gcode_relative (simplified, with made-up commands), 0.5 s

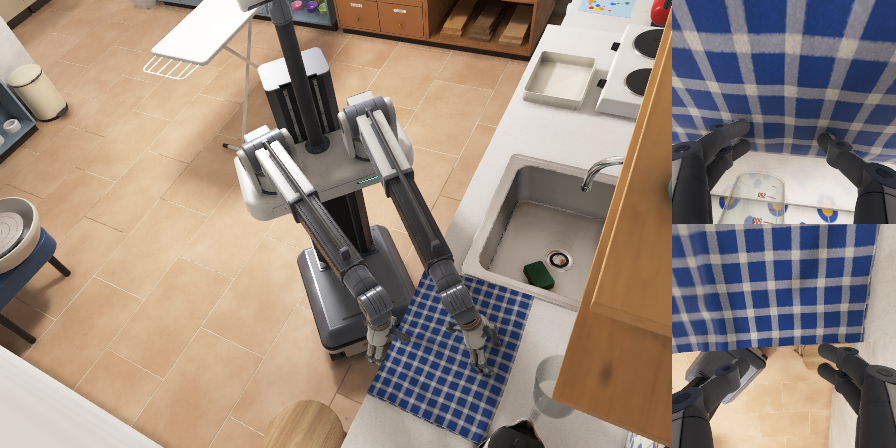R 712 -30 980, 0 -1 -100, 71 -71 1, 70, tips 0 -44 145, 12 43 147, -12 43 147. L 821 233 930, 34 27 -90, -71 70 -6, 69, tips 0 43 146, 12 -43 146, -12 -43 146. Camera 1329 -107 2336, -62 4 -78, 28 94 -17

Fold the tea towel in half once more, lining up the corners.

T1 G91 G1 X-7.6 Y22.7 Z-3.6 A0.4 B0.2 C39.1 S70.5
T2 G91 G1 X-0.5 Y0.3 Z10.8 A0.0 B0.0 C0.0 S70.7
T2 M100 (index) 0.0 0.2 1.2
